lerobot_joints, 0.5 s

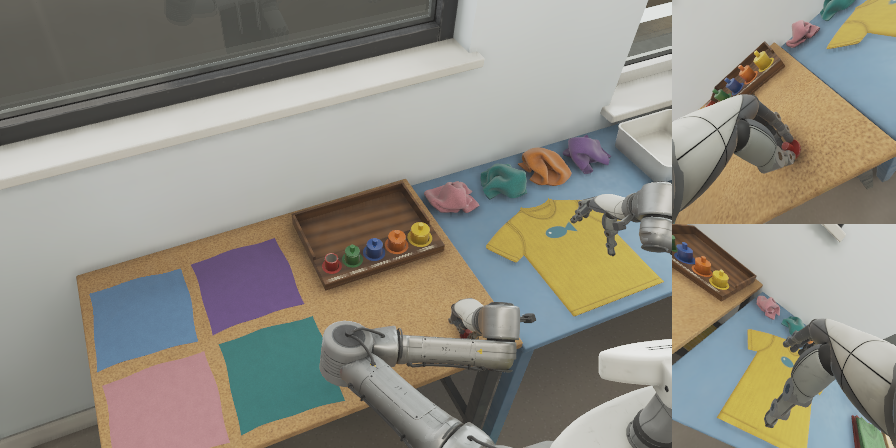R joints 43 71 -13 135 69 -100 58, 549 -331 207, 0 0 -100, 100 0 0, 104, tips 9 -10 133, 25 112 135, 7 113 135, -11 113 131. L joints 77 39 -85 135 41 -97 112, 514 11 27, 0 0 -100, -100 0 0, 11, tips 16 -37 134, 25 -66 135, 7 -63 136, -11 -43 71. Torso joints 561. Base. Camera -161 619 1338, 64 -25 -73, -38 -93 -2
{"right_j1.pos": 42.6, "right_j2.pos": 71.2, "right_j3.pos": -12.5, "right_j4.pos": 135.3, "right_j5.pos": 68.7, "right_j6.pos": -100.2, "right_j7.pos": 58.2, "right_grip.pos": 100, "right_thumb_x.pos": 8.8, "right_thumb_y.pos": -10.0, "right_thumb_z.pos": 133.1, "right_index_x.pos": 24.9, "right_index_y.pos": 112.2, "right_index_z.pos": 134.9, "right_middle_x.pos": 6.5, "right_middle_y.pos": 112.7, "right_middle_z.pos": 135.3, "right_ring_x.pos": -11.4, "right_ring_y.pos": 113.1, "right_ring_z.pos": 131.3, "left_j1.pos": 77.4, "left_j2.pos": 39.2, "left_j3.pos": -84.7, "left_j4.pos": 135.4, "left_j5.pos": 41.4, "left_j6.pos": -97.3, "left_j7.pos": 112.0, "left_grip.pos": 11, "left_thumb_x.pos": 16.3, "left_thumb_y.pos": -36.8, "left_thumb_z.pos": 134.4, "left_index_x.pos": 25.5, "left_index_y.pos": -65.6, "left_index_z.pos": 135.3, "left_middle_x.pos": 6.6, "left_middle_y.pos": -63.2, "left_middle_z.pos": 135.7, "left_ring_x.pos": -10.6, "left_ring_y.pos": -43.5, "left_ring_z.pos": 71.5, "t1.pos": 561.5, "forward.pos": 0.0, "left.pos": 0.0, "turn_left.pos": 0.0}

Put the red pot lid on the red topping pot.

{"right_j1.pos": 42.6, "right_j2.pos": 71.2, "right_j3.pos": -12.5, "right_j4.pos": 135.3, "right_j5.pos": 68.7, "right_j6.pos": -100.2, "right_j7.pos": 58.2, "right_grip.pos": 100, "right_thumb_x.pos": 8.8, "right_thumb_y.pos": -9.9, "right_thumb_z.pos": 133.1, "right_index_x.pos": 24.9, "right_index_y.pos": 112.2, "right_index_z.pos": 134.9, "right_middle_x.pos": 6.5, "right_middle_y.pos": 112.7, "right_middle_z.pos": 135.4, "right_ring_x.pos": -11.4, "right_ring_y.pos": 113.0, "right_ring_z.pos": 131.4, "left_j1.pos": 77.5, "left_j2.pos": 39.2, "left_j3.pos": -84.7, "left_j4.pos": 135.5, "left_j5.pos": 41.4, "left_j6.pos": -97.3, "left_j7.pos": 112.0, "left_grip.pos": 0, "left_thumb_x.pos": 16.9, "left_thumb_y.pos": -46.0, "left_thumb_z.pos": 132.0, "left_index_x.pos": 25.6, "left_index_y.pos": -60.4, "left_index_z.pos": 135.0, "left_middle_x.pos": 6.6, "left_middle_y.pos": -55.9, "left_middle_z.pos": 133.8, "left_ring_x.pos": -10.5, "left_ring_y.pos": -43.5, "left_ring_z.pos": 70.5, "t1.pos": 561.4, "forward.pos": 0.0, "left.pos": -0.1, "turn_left.pos": 0.0}
